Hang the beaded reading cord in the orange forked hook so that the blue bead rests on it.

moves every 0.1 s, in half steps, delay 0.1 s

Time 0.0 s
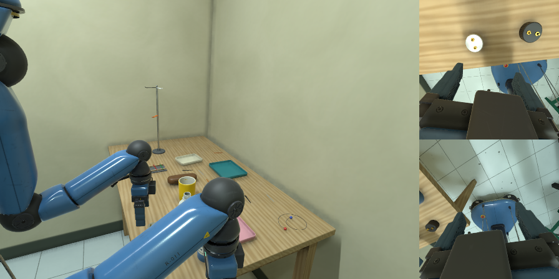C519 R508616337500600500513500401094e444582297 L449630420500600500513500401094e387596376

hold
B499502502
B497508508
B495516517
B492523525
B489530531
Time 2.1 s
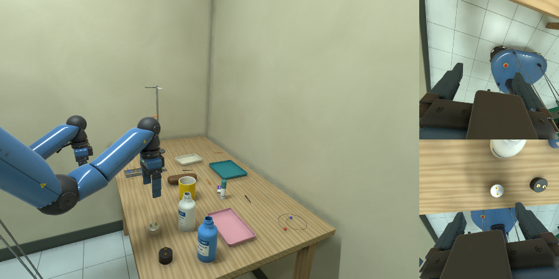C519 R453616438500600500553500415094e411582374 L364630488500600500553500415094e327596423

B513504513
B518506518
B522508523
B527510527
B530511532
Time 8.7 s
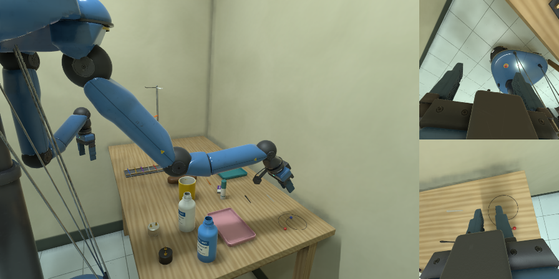C519 R587623460556579527543500410025e477580422 L343634540500600500582500443094e334600465

R500548500e500540500 L500548500e499540498
R500540500e500538500 L500542500e500540500
R500536500e501538502 L500536500e500540500
R500538500e500540500 L499536498e500540500
R500538500e500540500 L500538500e500540500
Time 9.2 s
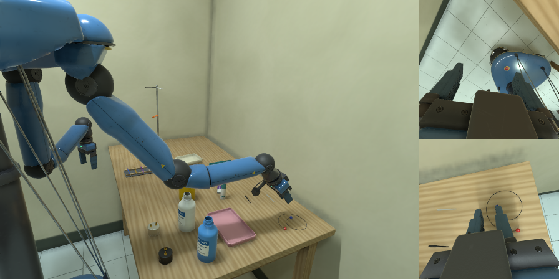C519 R587635460556579527543500410025e477592422 L343646541500600500582500443094e334611465

R500538500e500540500 L500538500e500540500
R500530500e500540500 L500530500e501540502
R500516500e500530500 L500516500e500530504
hold
hold
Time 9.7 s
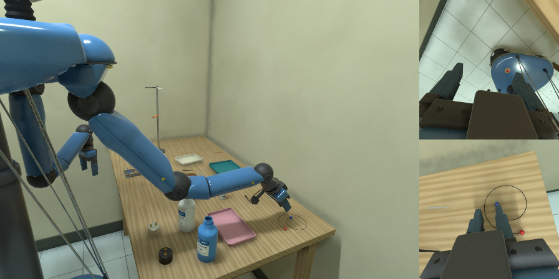C519 R587644461556579527543500410025e477602422 L343655541500600500582500443094e334621465

hold
L499502498
hold
R506508495
R519520489
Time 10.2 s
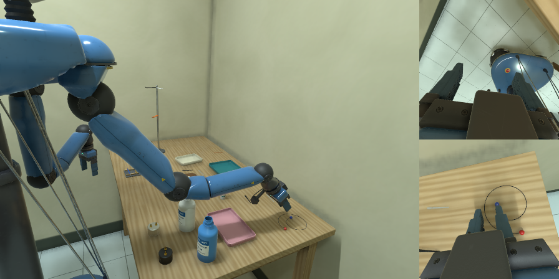C519 R587644461556579527543500410025e477602422 L343655540500600500582500443094e334621465

R529530491
R531534496
R527532500
R521526503
R513518505
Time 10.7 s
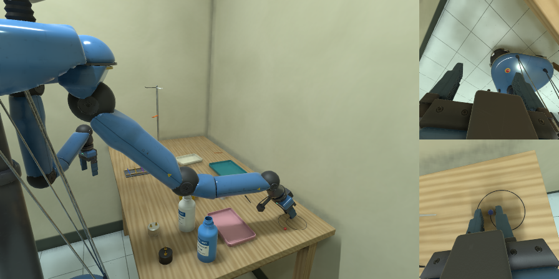C519 R594652459556579527543500410025e484596423 L343655540500600500582500443094e334621465

R509512505500500500475
R504508503
hold
R500502500
hold
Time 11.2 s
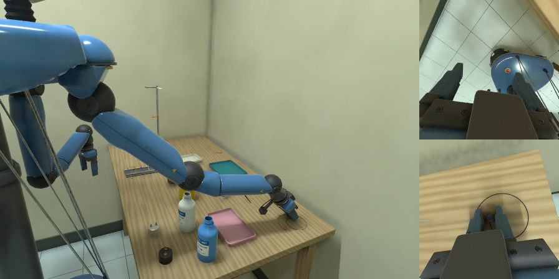C519 R596655460556579527543500410021e488592424 L343655540500600500582500443094e334621465

hold
hold
hold
R500490500
R498476501499498498500
R496458497501492497500
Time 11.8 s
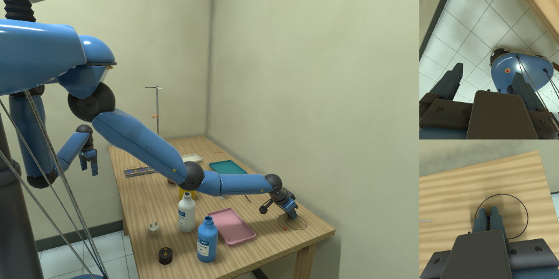C519 R596654460556579527543500410010e488592424 L343655540500600500582500443094e334621465

R496440495502482495500
R494420492505472493500
R489406490506464490500
R486398485508462489500
R485396483509460491500
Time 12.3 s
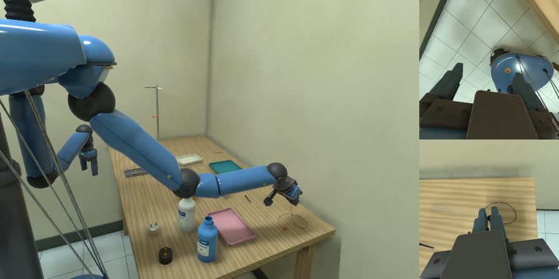C519 R594633458553574542563499422010e485597419 L343655540500600500582500443094e334621465

R485396483511460490500
R484396481512460492500
R484396481513460494500
R484394481513458494500
R484396481513458494500
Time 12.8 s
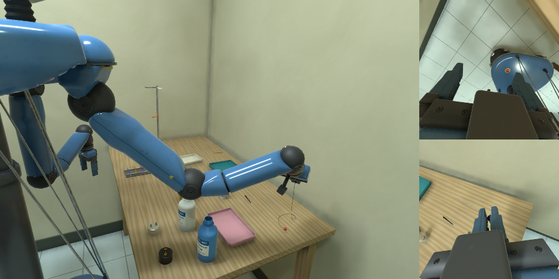C519 R590605453538564567587500450010e490592411 L343655540500600500582500443094e334621465

R484400481513460494500
R485412483512462497500
R486428485513464498500
R490450489511472499500
R495472494506484499500
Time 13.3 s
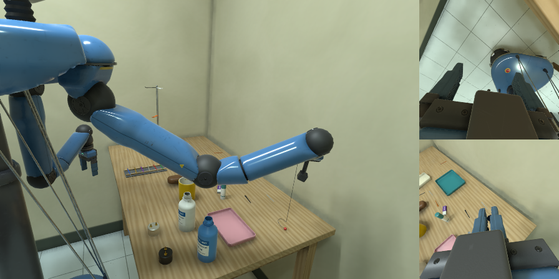C519 R585582448514555583599500484010e501577404 L343655540500600500582500443094e334621465

R496486497
R499496498500498500500
R500500500
hold
hold
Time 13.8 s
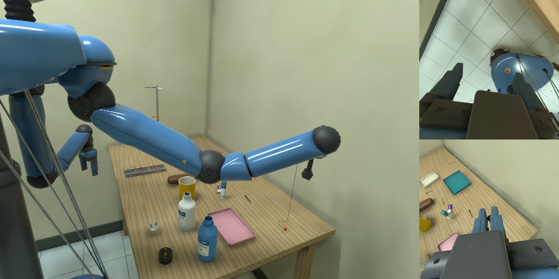C519 R585579448509553584599500489010e504573402 L343655540500600500582500443094e334621465

R500498500
R496488497
R494476492
R490454485
R486432480502500499500
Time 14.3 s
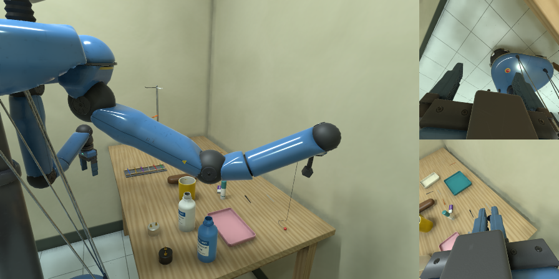C519 R584576446509553584599500489010e504573402 L343655540500600500582500443094e334621465

R487416482
R490408489503498501500
R496402495504498500500
R498402501506500499500
R494402505506500499500
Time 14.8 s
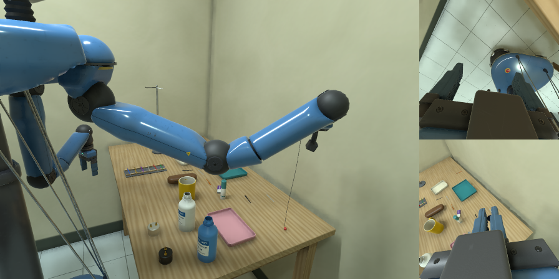C519 R582551443509551586599500489010e508564399 L343655540500600500582500443094e334621465

R486402511506500499500
R476404523506500499500
R465408533
R452420543504500500500
R441436553
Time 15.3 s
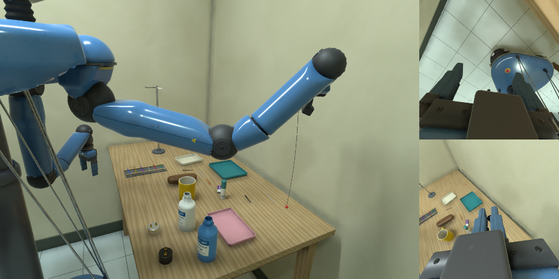C519 R575525449510547588599500489010e511553400 L343655540500600500582500443094e334621465

R434464561
R428482568502498499500
R425492570504498500500
R423498571507498501500
R422500569506498499500
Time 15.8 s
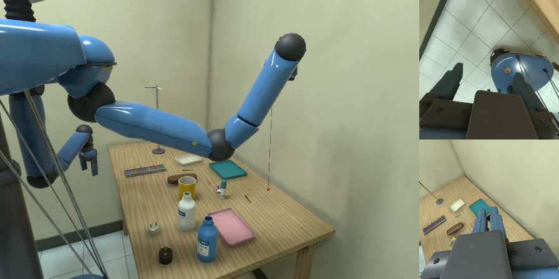C519 R556518466510544589599500489010e510559410 L343655540500600500582500443094e334621465

R422500569
R423500571
R423500571503500501500
R423500571504500500500
R424500568506498499500
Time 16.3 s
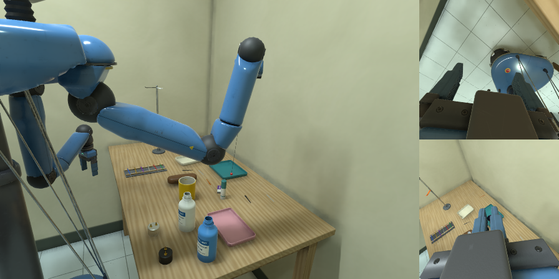C519 R534518485510541590599500489010e504569424 L343655540500600500582500443094e334621465

R424498568506498499500
R422498569504500500500
R422498569504500500500
R423500571506500499500
R423500571506500499500
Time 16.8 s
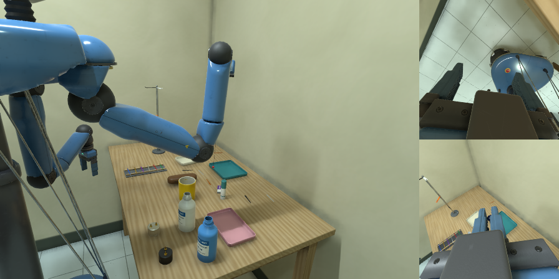C519 R513518504510536593599500489010e495575441 L343655540500600500582500443094e334621465

R422500569
R424500568502498499500
R424498568
R422498569
R422498569
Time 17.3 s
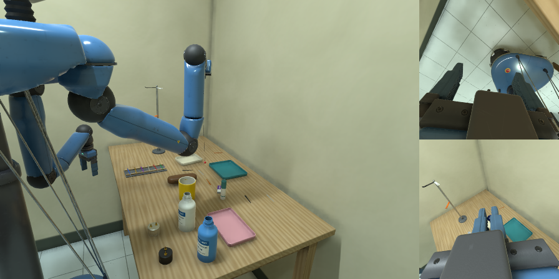C519 R491518523510534594599500490010e481577460 L343655540500600500582500443094e334621465

R423500571
R425500570
R424500568498500501500
R422498569496500502500
R422498569494500501500
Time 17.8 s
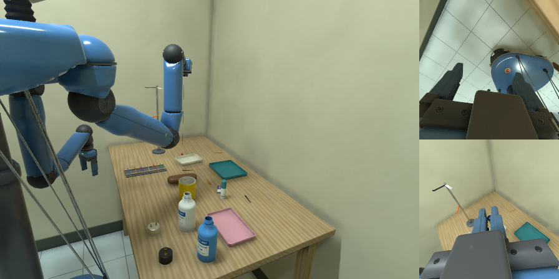C519 R470518542510535593599500490010e461577475 L343655540500600500582500443094e334621465

R422500569491500500500
R422500569491500500500
R424500568492500502500
R424500568492500502500
R424500568491500500500
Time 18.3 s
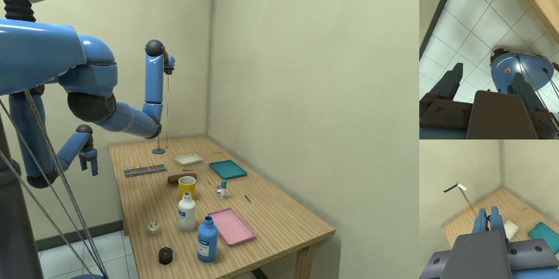C519 R448518561509543590599500490010e441571486 L343655540500600500582500443094e334621465

R424498568491500500500
R423500571492500502500
R423508571492500502500
R424518568494500501500
R430538563496500500500
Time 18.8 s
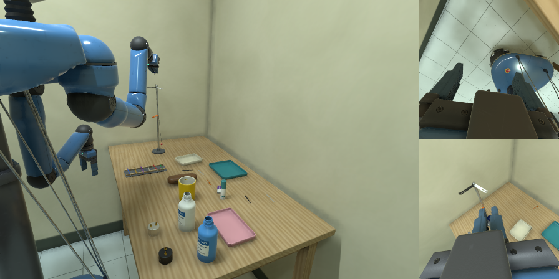C519 R427520580509551586599500490010e423561492 L343655540500600500582500443094e334621465

R437558557496500502500
R448576549
R457590541498500501500
R468598531
R476596520
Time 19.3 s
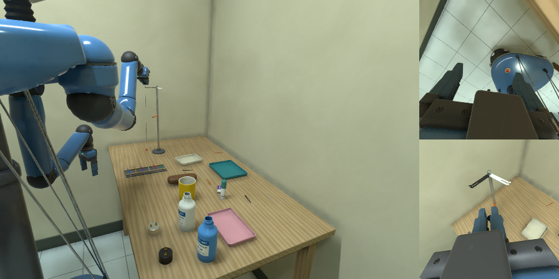C519 R411539594509554584599500489010e413564491 L343655540500600500582500443094e334621465

R487596511
R494596505
R501596506
R503596510
R504586513
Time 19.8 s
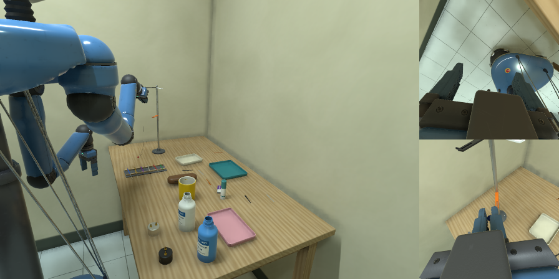C519 R409566597509553584599500489010e412578483 L343655540500600500582500443094e334621465

R503572516
R503550512
R503530505
R501514502
hold
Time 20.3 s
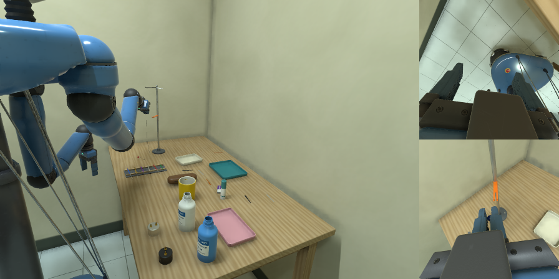C519 R409581600509554584599500489010e414584480 L343655541500600500582500443094e334621465

hold
hold
hold
R500498500
R500496500
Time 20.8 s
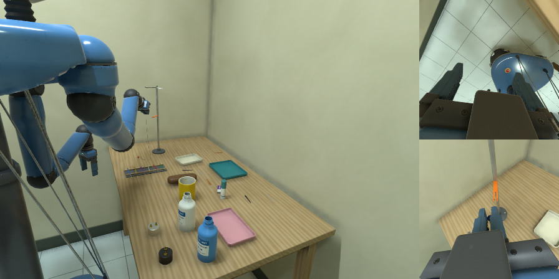C519 R409581600509553584599500489010e414584480 L343655540500600500582500443094e334621465

hold
hold
hold
hold
R505502506
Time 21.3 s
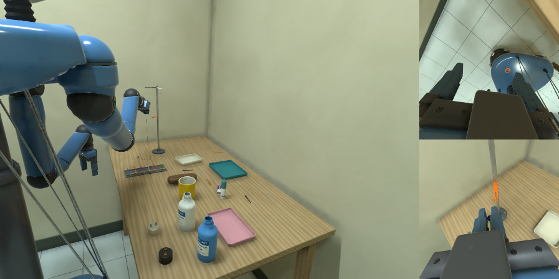C519 R409580601509553584599500489010e413584480 L343655540500600500582500443094e334621465

R510506515
R511506519500502500500
R513506518
R513504518
R511506517
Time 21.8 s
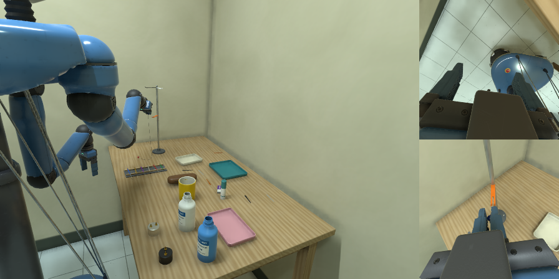C519 R412582605510554584599500488010e414581482 L343655541500600500582500443094e334621465

R508506516500502500500
R507504519
R505506520
R505510520
R505508520
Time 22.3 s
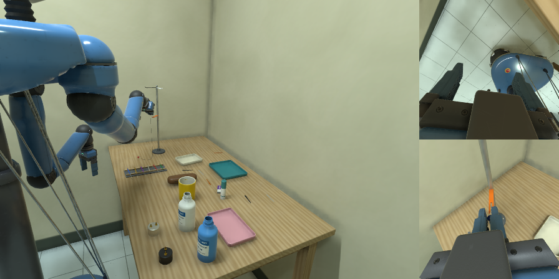C519 R414584610511554584599500487010e415577485 L343655540500600500582500443094e334621465

R505506520
R504504518
R503506516
R502508514
R502510513
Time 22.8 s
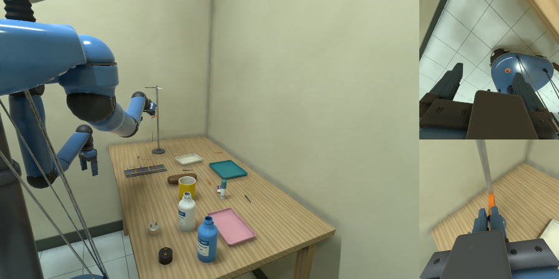C519 R415586616511553584599500487010e416571488 L343655540500600500582500443094e334621465

R502508508
R500504504
R501504502
hold
hold
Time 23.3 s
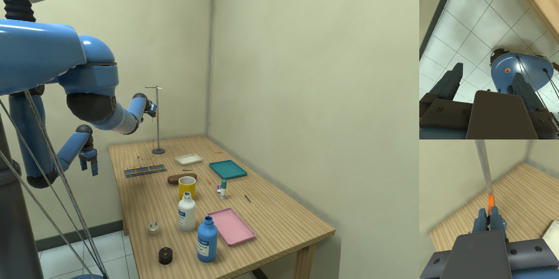C519 R415588617511554584599500487010e416568489 L343655540500600500582500443094e334621465

hold
R500500504
R502502508500500500515
R502500508
hold
hold
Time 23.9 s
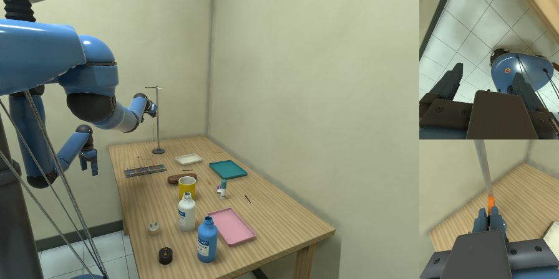C519 R416588619511554584599500487010e416566490 L343655540500600500582500443094e334621465

R499500498
hold
R499498498
R497490490
R493482477
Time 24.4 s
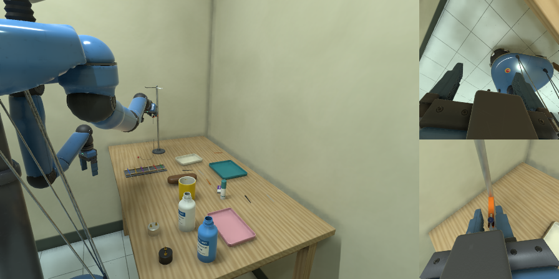C519 R416588619511554584599500487025e416566490 L343655540500600500582500443094e334621465

R490468456
R486456438
R484460430
R483470433
R487482451
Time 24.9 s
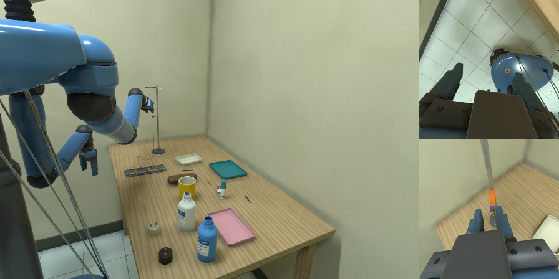C519 R413580606511553584599500488025e415579483 L343655540500600500582500443094e334621465

R492492470
R498498487
hold
hold
hold
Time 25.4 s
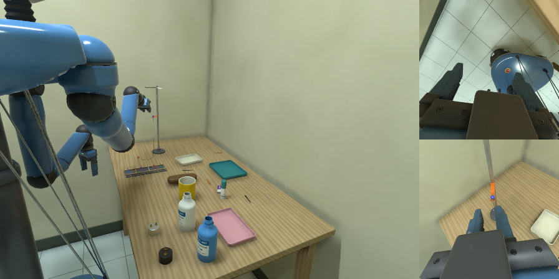C519 R411577598511554584599500487025e414584479 L343655540500600500582500443094e334621465

hold
hold
hold
hold
hold
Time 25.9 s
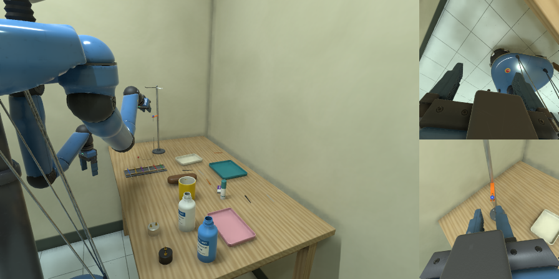C519 R411577598511554584599500487025e414584479 L343655540500600500582500443094e334621465

hold
hold
hold
hold
hold
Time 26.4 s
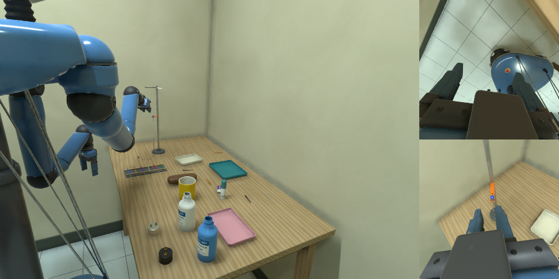C519 R411577598511554584599500487025e414584479 L343655540500600500582500443094e334621465

done
